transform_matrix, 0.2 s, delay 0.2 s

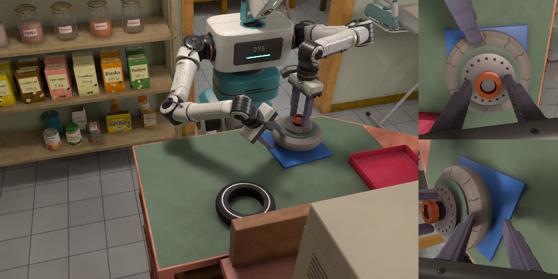R 483 -57 78, -19 62 -76, 23 -72 -65, 51. L 450 42 131, 0 0 -100, -99 -16 0, 58. Base. Camera 1494 -623 965, -75 24 -62, 29 96 1
right matrix: 0.955 0.229 -0.190 0.483 0.298 -0.725 0.621 -0.057 0.004 -0.650 -0.760 0.078; gripper: 0.051
left matrix: 0.161 -0.987 0.001 0.450 -0.987 -0.161 0.003 0.042 -0.003 -0.001 -1.000 0.131; gripper: 0.058
base: 0.000 0.000 0.000

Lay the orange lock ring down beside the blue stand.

right matrix: 0.954 0.230 -0.191 0.482 0.299 -0.729 0.616 -0.057 0.002 -0.645 -0.764 0.076; gripper: 0.050
left matrix: -0.661 -0.751 -0.001 0.450 -0.751 0.661 -0.001 0.041 0.002 0.000 -1.000 0.130
